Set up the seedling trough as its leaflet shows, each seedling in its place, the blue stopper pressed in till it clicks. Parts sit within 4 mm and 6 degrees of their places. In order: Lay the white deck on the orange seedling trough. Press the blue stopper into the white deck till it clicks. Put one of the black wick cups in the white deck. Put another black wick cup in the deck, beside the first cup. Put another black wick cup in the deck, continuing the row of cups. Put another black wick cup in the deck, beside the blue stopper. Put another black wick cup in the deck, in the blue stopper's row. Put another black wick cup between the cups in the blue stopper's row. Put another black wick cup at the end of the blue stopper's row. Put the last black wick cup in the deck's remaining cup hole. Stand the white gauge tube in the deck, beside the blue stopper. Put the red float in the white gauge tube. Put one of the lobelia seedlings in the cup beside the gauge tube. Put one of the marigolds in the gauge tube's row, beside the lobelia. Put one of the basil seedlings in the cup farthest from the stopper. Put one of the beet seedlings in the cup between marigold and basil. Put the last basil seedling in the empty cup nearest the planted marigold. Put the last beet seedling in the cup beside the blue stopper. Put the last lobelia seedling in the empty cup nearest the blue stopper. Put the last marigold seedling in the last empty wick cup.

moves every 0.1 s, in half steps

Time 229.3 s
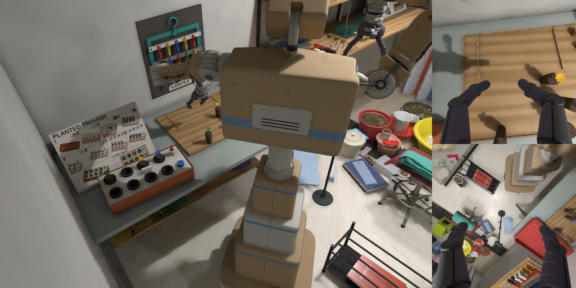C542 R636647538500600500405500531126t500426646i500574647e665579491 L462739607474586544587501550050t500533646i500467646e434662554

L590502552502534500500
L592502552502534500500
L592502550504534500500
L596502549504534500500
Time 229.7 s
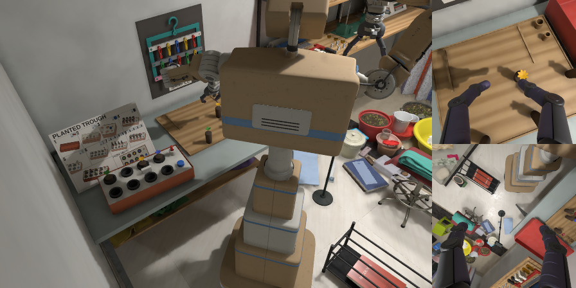C542 R636647538500600500405500531126t500426646i500574647e665579491 L479740617484586549595501530050t500533646i500467646e443669560

L598500547502534500500
L598500545502534498500
L600502545504536498500
L599502543504536498500
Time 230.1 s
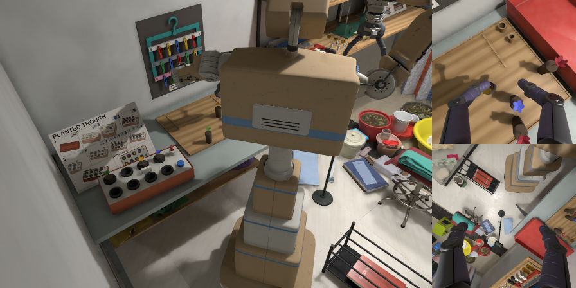C542 R637647538500600500405500531126t500426646i500574647e665579491 L503741630499585552600500502050t500533646i500467646e454673567

L597502539504534498500
L599504537504534498500e560490535
L590504532502532498500e561474541
L584504531502528498500e561468541
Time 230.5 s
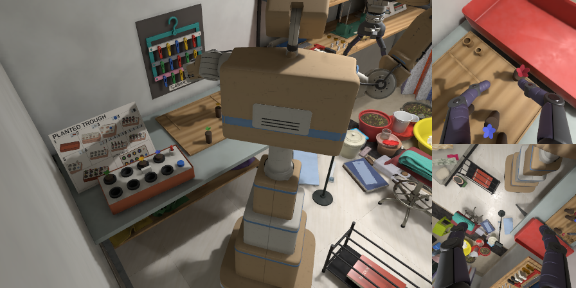C542 R637647538500600500405500531126t500426646i500574647e665579491 L524743639512585552597500477050t500533646i500467646e467671575

L563504521502522498500e550474529
L544506513502516500500e540480520
L521506506502508500500e523488511
L506508501e515496506
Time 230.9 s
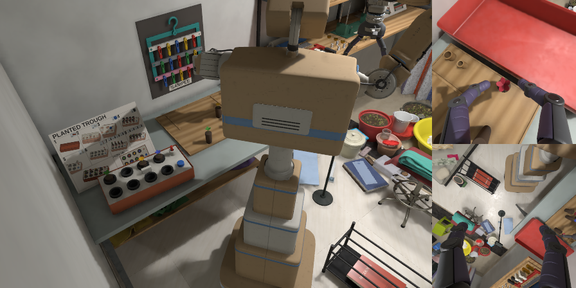C542 R637647538500600500405500531126t500426646i500574647e665579491 L534744642518584551594501466050t500533646i500467646e475666579

hold
hold
L498498496
hold
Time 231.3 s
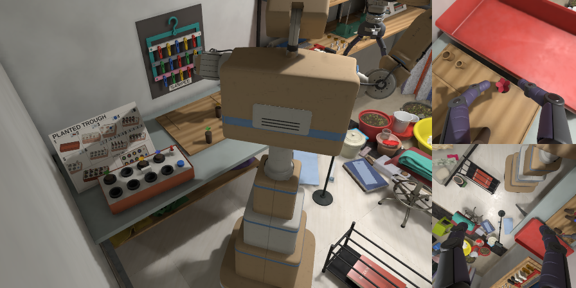C542 R637647538500600500405500531126t500426646i500574647e665579491 L534745643519584551594500465050t500533646i500467646e475666579

hold
hold
L498496498
L496496498
